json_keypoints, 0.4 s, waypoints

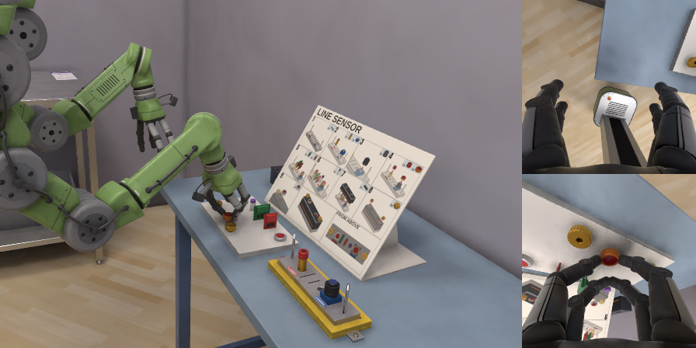R 551 58 45, 37 27 -89, -59 81 0, 21, tips 19 -17 146, 18 20 146, -18 5 145, -18 -5 145. L 406 338 106, 19 -10 -98, 28 -95 15, 126, tips 18 74 147, 18 -74 147, -18 -74 147, -18 74 147. Base. Camera 231 -1022 598, 31 87 -38, 95 -31 6
{"right": {"points": [506.3, 25.0, 151.6, 562.9, 40.9, 45.0, 538.7, 74.3, 45.0], "thumb": [18.9, -17.1, 145.7], "index": [18.4, 20.1, 145.8], "middle": [-18.4, 5.0, 144.8], "ring": [-18.4, -4.7, 145.0]}, "left": {"points": [383.5, 349.9, 223.4, 426.9, 268.7, 117.4, 385.7, 407.0, 95.1], "thumb": [18.4, 74.0, 146.6], "index": [18.4, -74.1, 146.5], "middle": [-18.4, -74.1, 146.5], "ring": [-18.4, 74.1, 146.5]}, "base": [0.0, 0.0, 0.000]}

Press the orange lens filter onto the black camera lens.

{"right": {"points": [505.3, 25.4, 165.3, 558.4, 46.9, 59.0, 543.2, 68.2, 59.0], "thumb": [18.9, -7.2, 142.7], "index": [18.4, 4.1, 140.8], "middle": [-18.4, -8.0, 138.9], "ring": [-18.4, 8.3, 139.0]}, "left": {"points": [383.4, 349.2, 223.5, 427.0, 268.1, 117.4, 385.8, 406.5, 95.3]}, "base": [-0.3, -0.1, 0.000]}
